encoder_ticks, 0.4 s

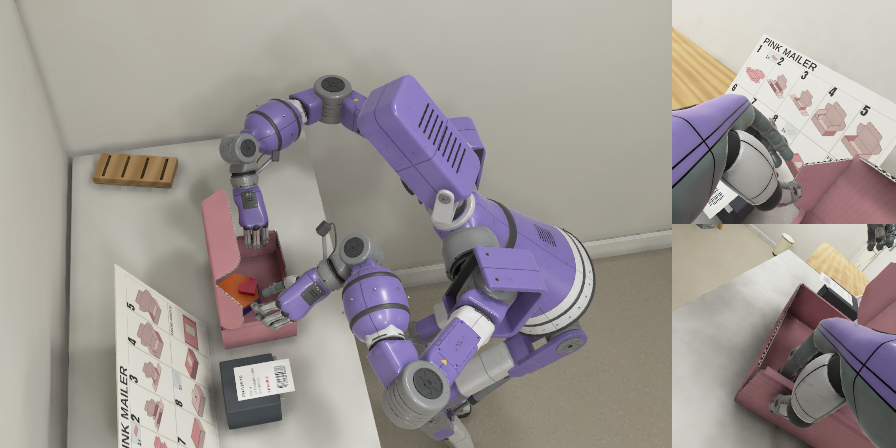R joints 125 55 -85 95 124 -72 -58, 508 -158 56, -1 7 -100, -6 100 7, 4, tips 15 37 124, 22 55 125, 3 55 125, -13 56 121. L joints 143 51 -82 137 52 -99 152, 528 130 219, 65 -44 -62, -56 -83 -1, 24, tips 15 -27 124, 21 -66 125, 4 -66 125, -13 -67 121. Torso joints 287. Base. Camera 566 1080 1559, -12 -64 -76, -98 18 1
3472,2679,1084,3126,3464,1230,1391,4,15,37,124,22,55,125,3,55,125,-13,56,121,3671,2631,1113,3605,2639,916,3783,24,15,-27,124,21,-66,125,4,-66,125,-13,-67,121,287,0,0,2048

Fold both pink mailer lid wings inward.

3473,2680,1084,3127,3463,1231,1393,6,15,35,124,22,56,125,3,56,125,-13,57,121,3671,2630,1113,3605,2639,915,3784,59,15,-7,124,21,-86,125,4,-86,125,-13,-84,122,287,0,0,2048
